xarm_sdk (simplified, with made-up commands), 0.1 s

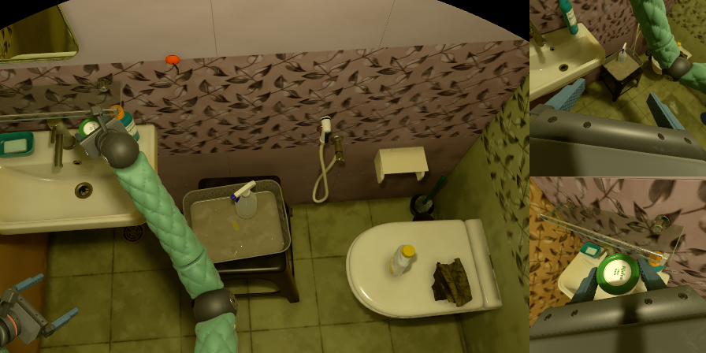R 1009 10 1136, 66 48 -58, 59 -81 0, 67. L 576 99 1118, 54 -54 -64, -74 -66 -7, 110. Camera 253 -341 2414, 40 -6 -91, -13 -99 1
right.set_servo_cartesian([1008.7, 9.9, 1135.6, -179.7, -54.9, 35.8])
right.set_gripper_position(517)
left.set_servo_cartesian([576.4, 99.2, 1118.3, -174.1, -49.8, -52.7])
left.set_gripper_position(850)

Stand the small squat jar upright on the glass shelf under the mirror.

right.set_servo_cartesian([1021.6, 38.5, 1180.7, -179.7, -54.8, 32.3])
right.set_gripper_position(479)
left.set_servo_cartesian([576.5, 99.8, 1118.3, -174.0, -49.9, -52.8])
